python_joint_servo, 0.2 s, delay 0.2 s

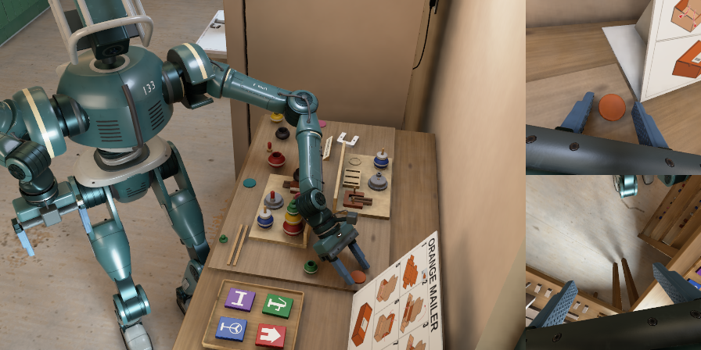R joints -21 135 28 113 -51 75 -143, 392 -278 261, 0 0 -100, 0 100 0, 110. L joints 73 45 -94 77 -147 48 75, 673 331 30, 72 19 -67, 26 -97 0, 56. Torso joints 356. Base. Camera 1287 -307 1088, -65 39 -65, 53 85 -2
right.servo_j([-0.371, 2.356, 0.494, 1.964, -0.892, 1.309, -2.497])
right.gripper.move(0.110)
left.servo_j([1.282, 0.779, -1.637, 1.335, -2.567, 0.832, 1.305])
left.gripper.move(0.056)
torso.move(0.356)
base.move(0.000, 0.000, 0.000)

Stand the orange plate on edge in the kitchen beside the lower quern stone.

left.servo_j([1.277, 0.776, -1.635, 1.334, -2.575, 0.839, 1.316])
left.gripper.move(0.036)
